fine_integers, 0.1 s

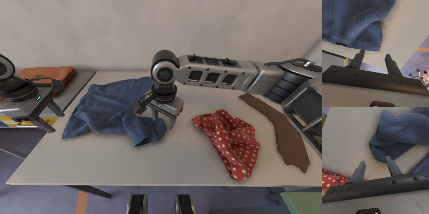R 364 -8 877, 0 0 -100, 58 82 0, 58. L 356 374 890, 0 0 -100, -99 -14 0, 58. Base. Head 0 46. Camera 121 0 1205, 70 0 -72, 0 -100 0
36377,-799,87731,9479,29946,72,5750,35571,37364,88961,23769,-20541,102,5804,0,0,0,11,8009

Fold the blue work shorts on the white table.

36393,-793,87312,9513,29935,68,5750,35244,37451,87810,23793,-20579,47,5804,-4,9,-1,8,8011
